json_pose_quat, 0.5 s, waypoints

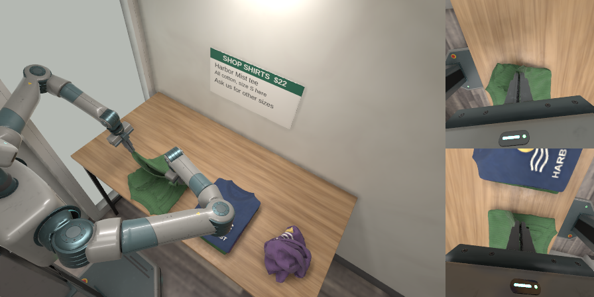R 559 -167 184, 14 9 -99, -99 -3 -14, 4. L 548 180 184, 15 -8 -99, 99 3 14, 4. Base. Camera 82 -705 1319, 53 34 -78, 57 -82 4
{"right": {"position": [0.559, -0.167, 0.184], "rotation": [0.083, -0.717, 0.692, -0.018], "gripper": 0.004}, "left": {"position": [0.548, 0.180, 0.184], "rotation": [0.080, 0.698, 0.712, 0.022], "gripper": 0.004}, "base": [0.000, 0.000, 0.000]}

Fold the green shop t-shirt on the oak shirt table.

{"right": {"position": [0.563, -0.166, 0.182], "rotation": [0.078, -0.718, 0.692, -0.016], "gripper": 0.000}, "left": {"position": [0.552, 0.180, 0.182], "rotation": [0.077, 0.698, 0.712, 0.018], "gripper": 0.005}, "base": [0.082, 0.001, 0.001]}
